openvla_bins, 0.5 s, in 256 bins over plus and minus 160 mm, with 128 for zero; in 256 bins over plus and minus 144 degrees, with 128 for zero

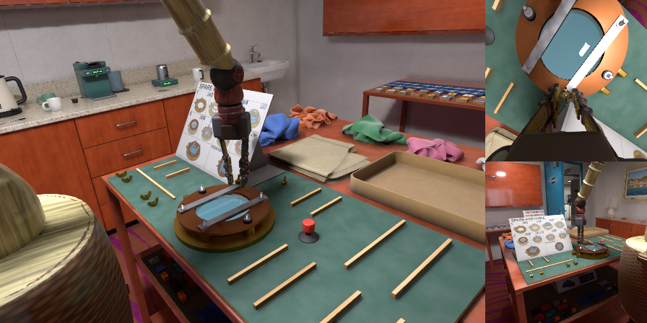R -15 43 904, 8 92 39, -97 -2 24, 25. Base. Camera 487, -8 -91 -40

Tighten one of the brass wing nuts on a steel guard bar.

123 129 112 128 128 128 49 128 128 128
